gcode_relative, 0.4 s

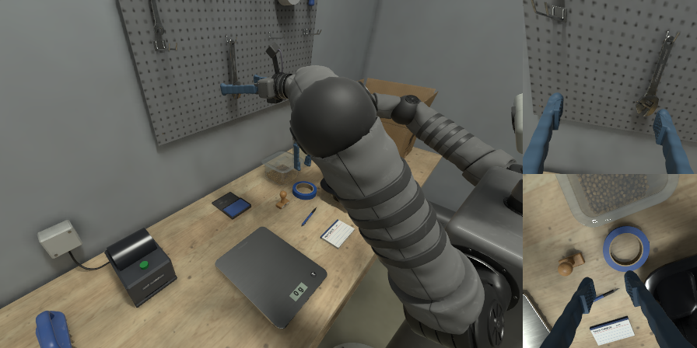R 631 -84 1076, -1 0 -100, -8 -100 0, 42. L 720 147 1421, 98 12 -14, 12 -99 2, 124. Camera 82 599 1612, 64 -53 -56, -64 -77 0

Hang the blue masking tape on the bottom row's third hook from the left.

T1 G91 G1 X4.6 Y2.1 Z-80.9
